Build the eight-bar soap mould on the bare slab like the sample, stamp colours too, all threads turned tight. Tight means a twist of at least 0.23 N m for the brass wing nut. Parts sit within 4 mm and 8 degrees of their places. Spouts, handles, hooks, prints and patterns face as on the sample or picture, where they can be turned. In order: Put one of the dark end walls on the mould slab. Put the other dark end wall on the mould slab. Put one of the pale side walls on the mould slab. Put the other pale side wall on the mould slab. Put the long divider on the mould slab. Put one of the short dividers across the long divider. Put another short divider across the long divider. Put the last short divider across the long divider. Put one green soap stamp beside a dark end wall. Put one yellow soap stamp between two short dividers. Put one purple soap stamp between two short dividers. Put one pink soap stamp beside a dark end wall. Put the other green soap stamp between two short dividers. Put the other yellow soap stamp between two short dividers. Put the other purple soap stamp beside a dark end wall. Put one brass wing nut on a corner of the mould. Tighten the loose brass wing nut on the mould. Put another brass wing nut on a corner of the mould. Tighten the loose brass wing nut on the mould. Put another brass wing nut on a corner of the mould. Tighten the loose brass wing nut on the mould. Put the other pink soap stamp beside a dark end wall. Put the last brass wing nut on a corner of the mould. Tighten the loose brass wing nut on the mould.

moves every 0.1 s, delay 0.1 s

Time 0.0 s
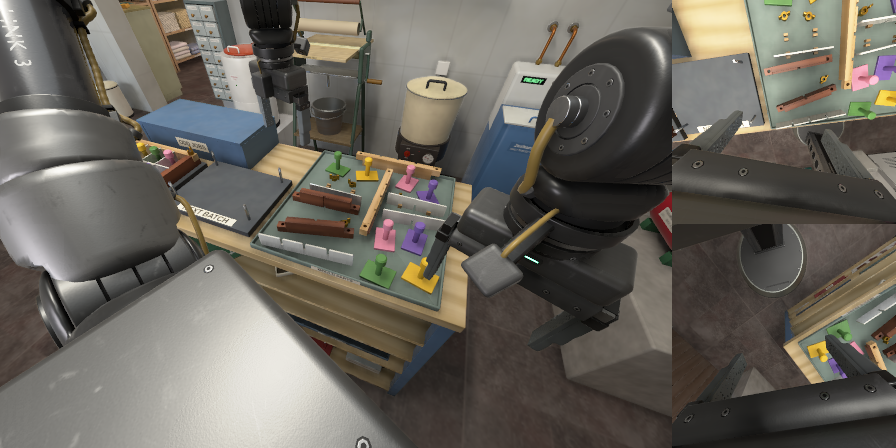C547 R546569283500600500427500568110e590479240 L478566379500600500573500432110e428489342 E543547

hold
B500500502
B500500506
B500500512
B500500519
B500500526
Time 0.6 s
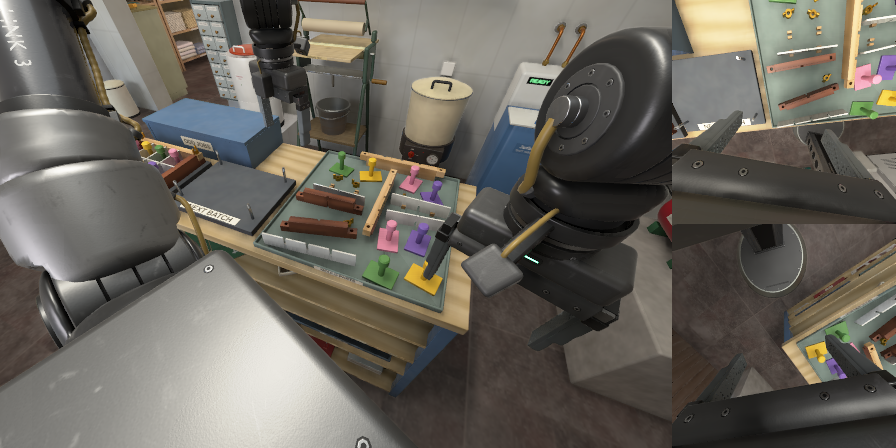C547 R546569283500600500427500568110e590479239 L478566379500600500573500432110e429489342 E543547

L498500500 B500500532
B500500538
B500500543
B500500548
R499500500 B500500553
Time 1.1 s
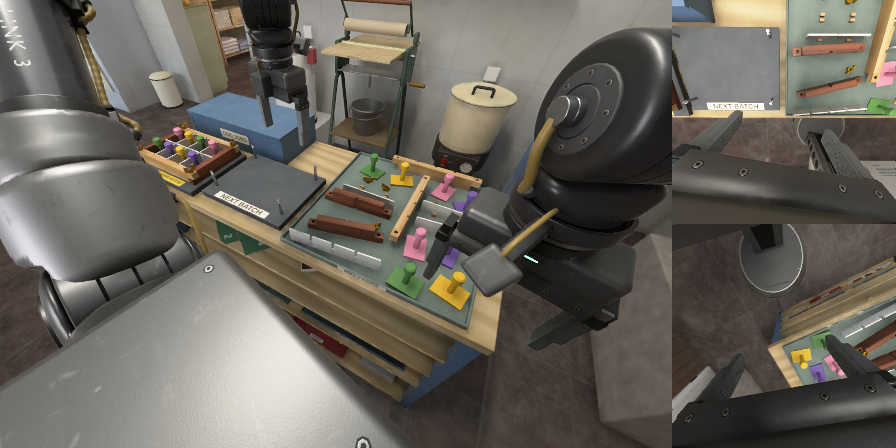C547 R546569283500600500427500568110e590479238 L478566379500600500573500432110e430489343 E543547

B500500558
B500500562
L499500499 B500500566
B500500571
B500500574
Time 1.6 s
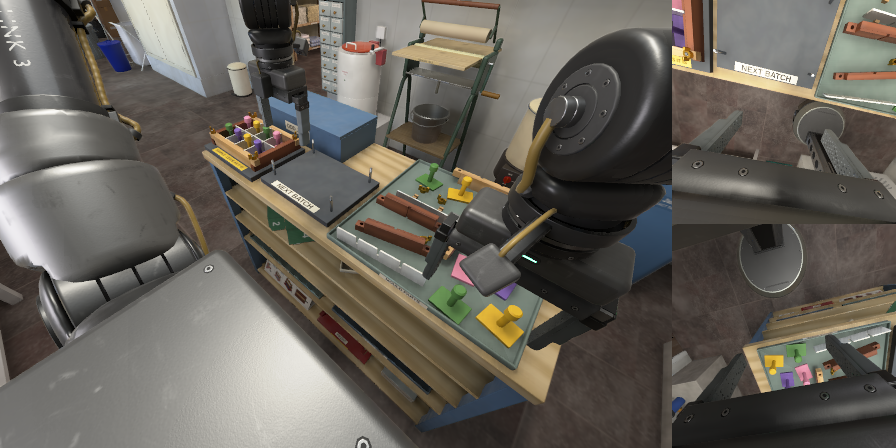C547 R545569283500600500427500568110e590479240 L478567379500600500573500432110e428489342 E543547

B500500577
L499499500 B500500579
B500500581
B500500585
L500500499 B500500586
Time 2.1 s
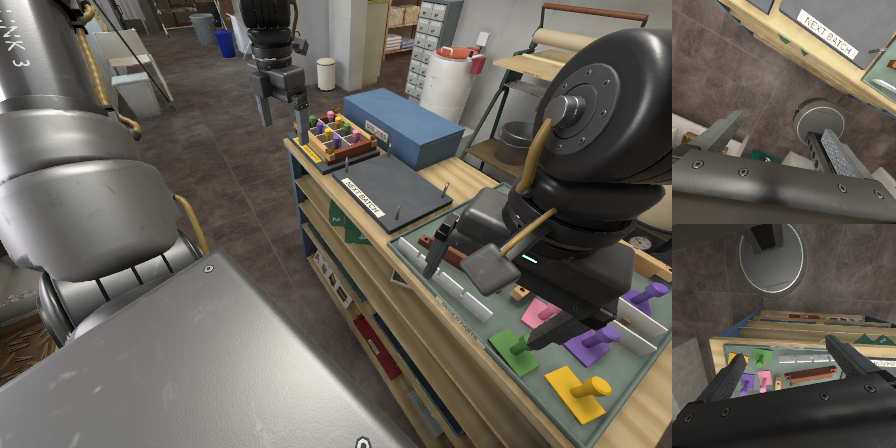C547 R545569283500600500427500568110e590479240 L478566379500600500573500432110e428489341 E543547

R499499500 B500500586
B500500587
B500500587
B500500585
B500500586
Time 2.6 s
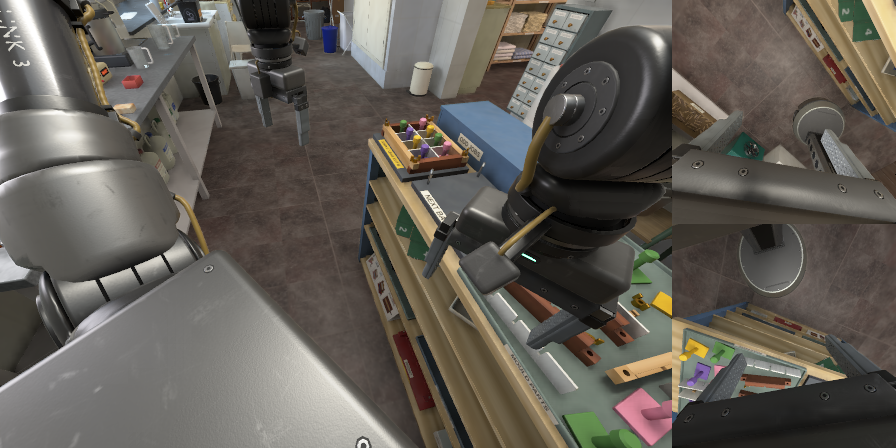C547 R545569284500600500427500568110e590479240 L478567379500600500573500432110e428489341 E543547

B500500585
B500500583
B500500581
B500500577
B500500574
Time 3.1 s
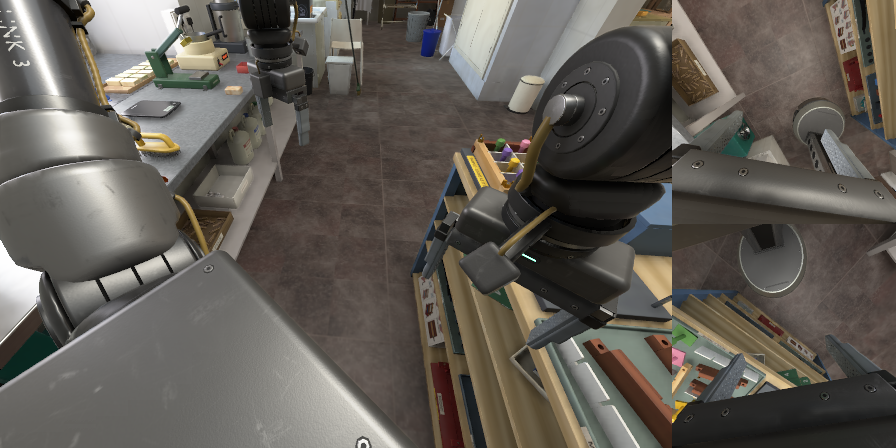C547 R545569284500600500427500568110e590479240 L478567379500600500573500432110e428489341 E543547

B500500570
B500500567
B500500562
R500500499 B500500556
B500500552
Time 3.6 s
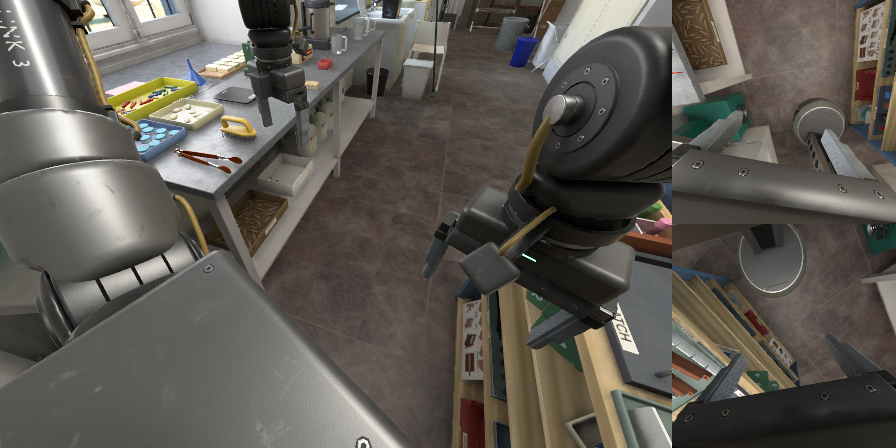C547 R545569284500600500427500568110e590479240 L478567379500600500573500432110e428489341 E543547

R501500499 B500500547
L502499500 B500500541
B500500536
B500500529
B500500524
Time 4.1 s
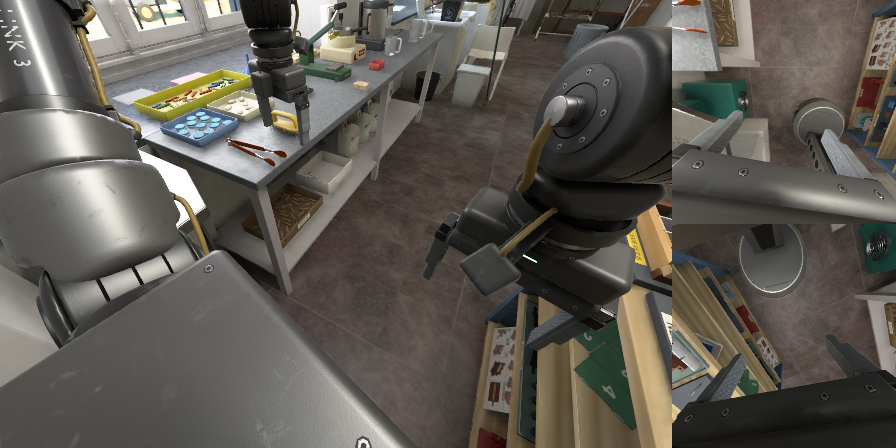C547 R545569283500600500427500568110e590479240 L478566379500600500573500432110e428489342 E543547

R501500499 L501500499 B500500517
B500500511
hold
L501500500 B505500501
B514500499
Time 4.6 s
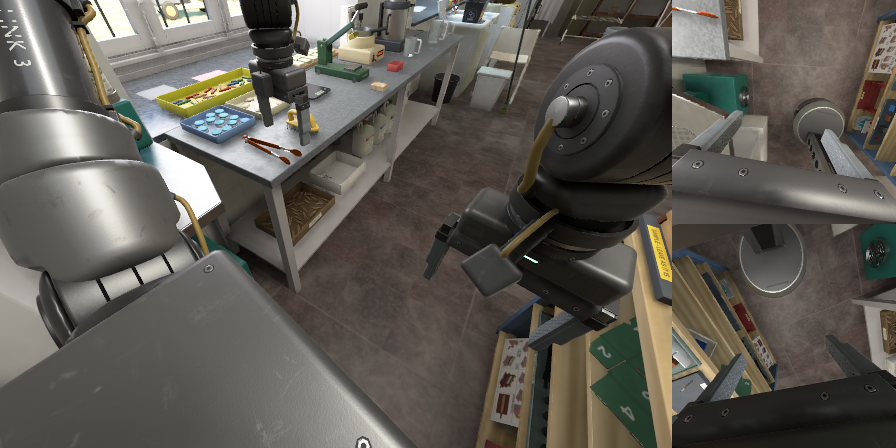C547 R546569283500600500427500568110e590479240 L478566379500600500573500432110e429489342 E543547

B524500499
B534500499
B544500499
B552500500
B559500500
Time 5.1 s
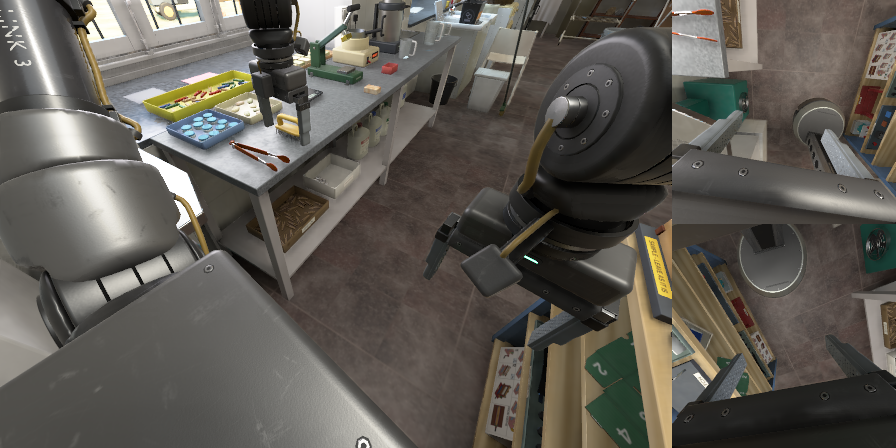C547 R546569283500600500427500568110e590479240 L478566379500600500573500432110e429489342 E543547

B564500500
B567500499
B569500499
B569500499
L500499499 B568500499
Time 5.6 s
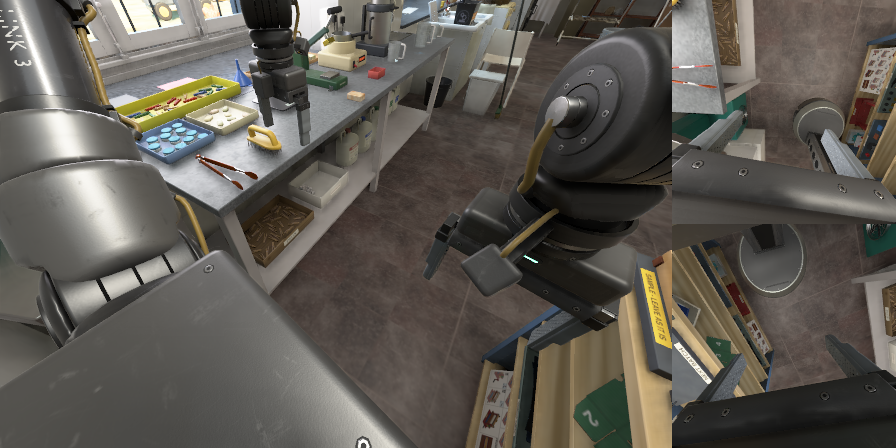C547 R545569283500600500427500568110e587479237 L478567379500600500573500432110e425489339 E543547

B562500500
B558500500
B551500500
B544500499
B534500500
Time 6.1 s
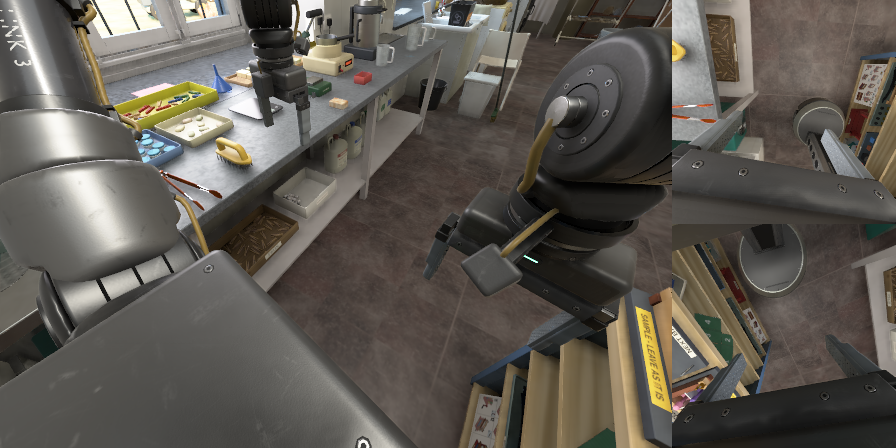C548 R545569283500600500427500568110e588479238 L478567379500600499573500432110e426488340 E543547

B524500500
B513500500
B504500497
B500500487
R499499498 B499500473
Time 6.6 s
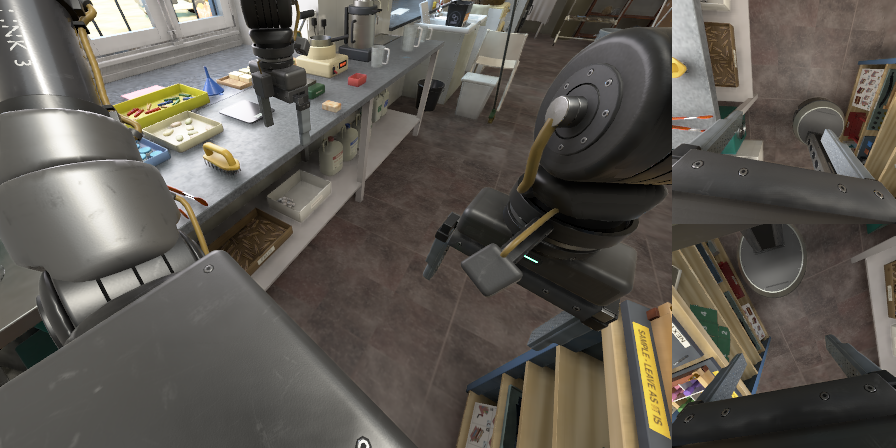C547 R545569283500600500427500568110e590479240 L478567379500600499573500432110e428488341 E543547

L503500500 B500500458
R504501500 B500500445
B500500436
L501499499 B500500429
L500498498 B500500426
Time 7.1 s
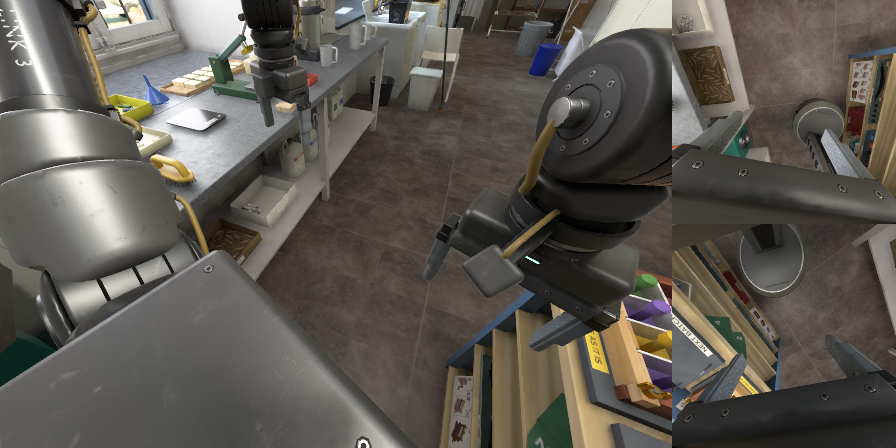C547 R546569283500600500427500568110e590479240 L479567379500600500573500432110e428488342 E543547

B500500427
B500500430
B500500437
B500500447
B500500460
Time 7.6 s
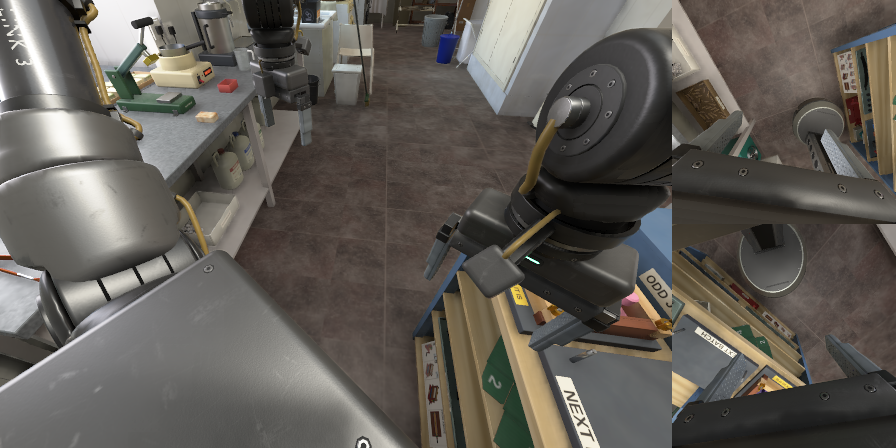C547 R546569283500600500427500568110e590479242 L479566379500600500573500432110e426488340 E543547

L498500499 B500500474
L497501500 B500500489
R498500501
hold
L499499500
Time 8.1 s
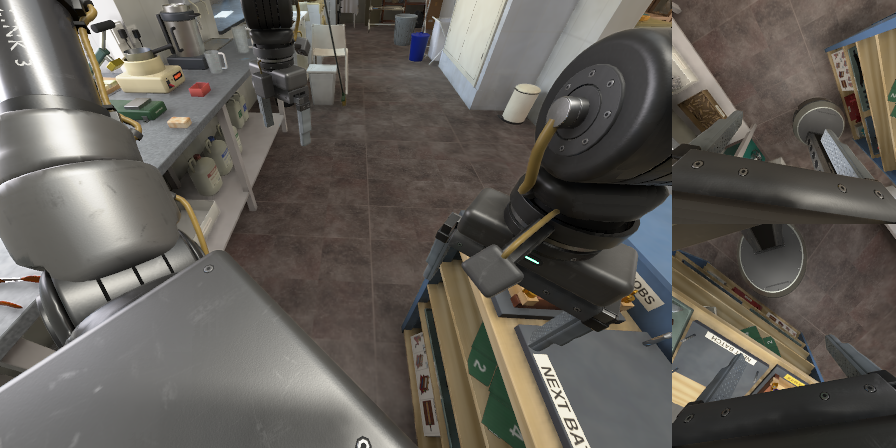C547 R545569283500600500427500568110e590479240 L478567379500600500573500432110e429489342 E543547

hold
hold
hold
hold
hold
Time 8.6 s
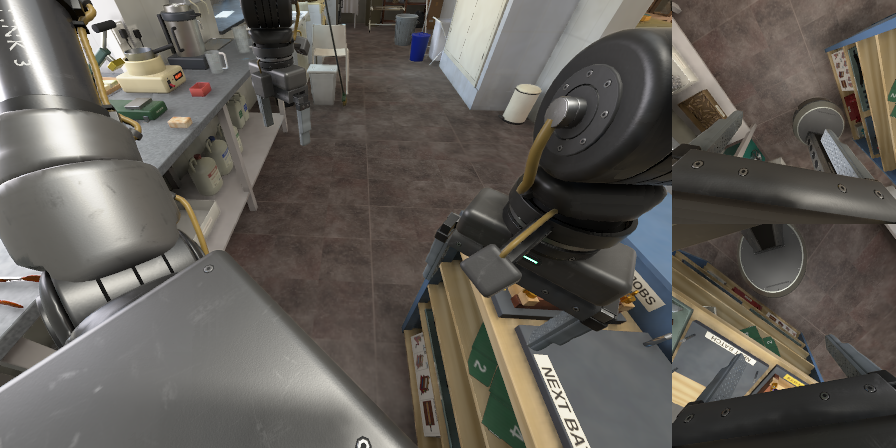C547 R545569283500600500427500568110e590479240 L478566379500600500573500432110e428488342 E543547

R500497500 L500497500
R500493500e500493500 L500492499e500493500
R500487499e500486501 L500487499e500487500
R500482499e500481501 L500482500e500481501
R500478499e500478500 L500478500e501478500
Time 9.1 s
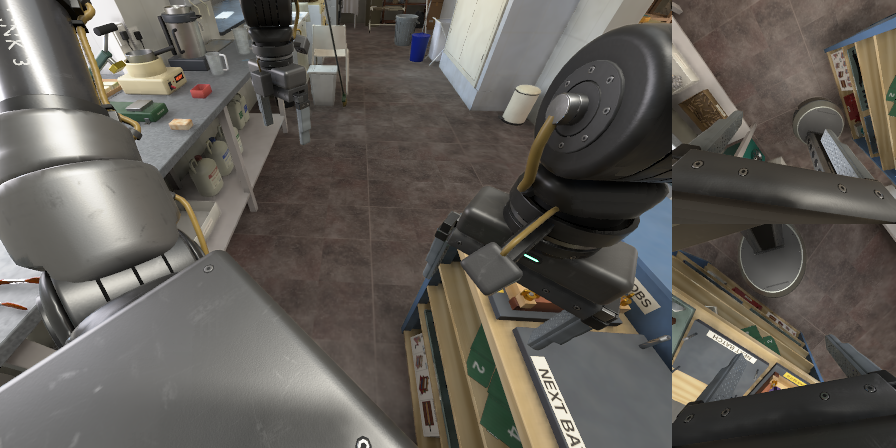C547 R545569283500600500427500568110e590479240 L478566379500600500573500432110e428488342 E543547

R500473500e500476498 L500473500e501475498
R500471500e499475497 L500471500e501474498
R500475499e499477499 L500475499e500477499
R500478499e500478500 L500478499e500478500
R500479500e500478500 L500478500e500478500
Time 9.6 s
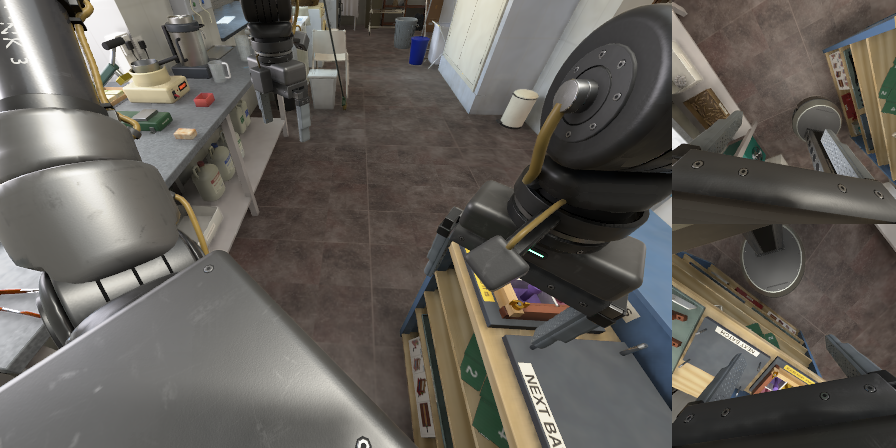C547 R545567283500600500427500568110e590478239 L478564379500600500573500432110e429488341 E543547

R500479501e500479501 L500479501e500479501
R501478500e500478500 L501478500e500478501
R500477499e500478500 L500478499e500478500
R500478499e500478500 L500478499e500478500
R500480500e500479501 L500479499e500479500
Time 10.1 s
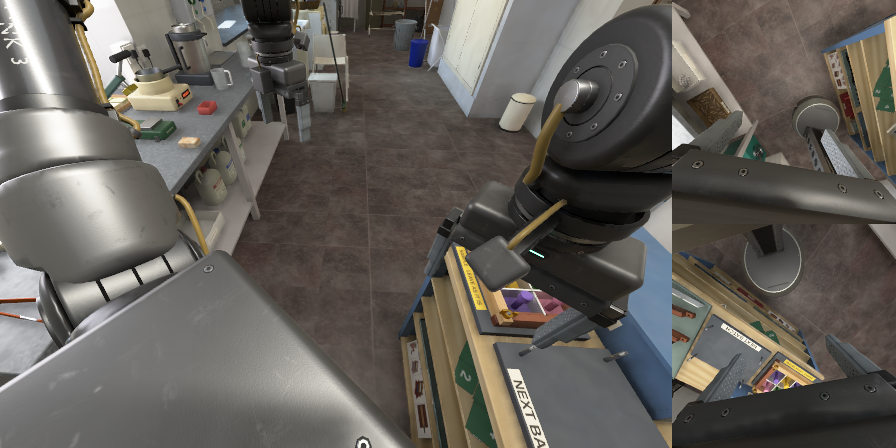C547 R545567283500600500427500568110e590478239 L478564379500600500573500432110e429487341 E543547

R500480500e500479500 L500479500e500479500
R500479500e500479500 L500479501e500479500
R500478500e500478500 L500478500e500478500
R500479500e500478501 L500478499e500478500
R500478499e500478500 L500477499e500478500
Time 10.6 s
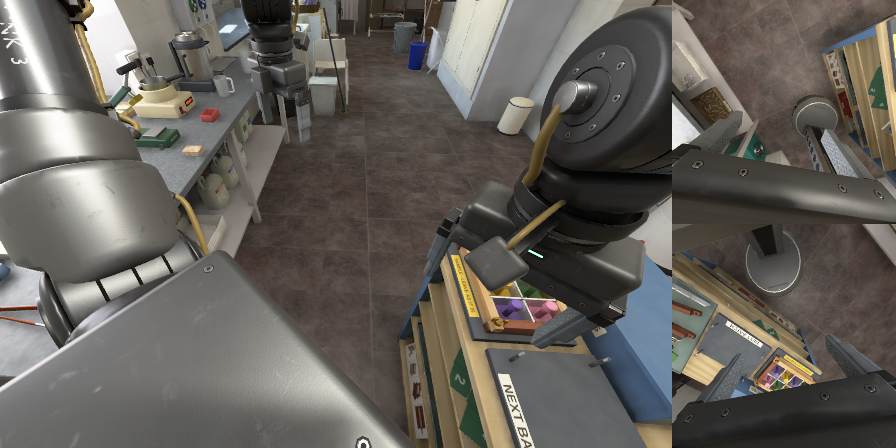C547 R545567283500600500427500568110e590479239 L478565379500600500573500432110e429489341 E543547

R500478499e500478500 L500478500e500478500
R501478500e500478500 L500479500e500479501
R501479500e500478501 L500479500e500479501
R500478500e500478500 L500478500e500478500
R500479500e500479501 L500479500e500478500
